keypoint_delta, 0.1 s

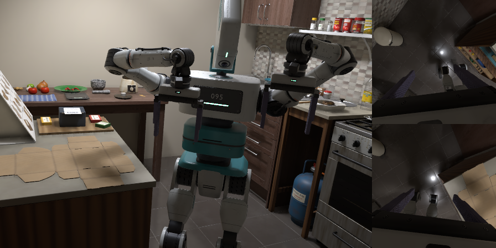R -2 359 1098, 0 100 0, -98 0 20, 128. L 340 283 1039, 0 100 0, -98 0 20, 128. Base. Camera 1385, 2 28 96, 100 -9 0

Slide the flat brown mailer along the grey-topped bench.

R500500500500500500500500500 L500500500500500500500500500 B515499428
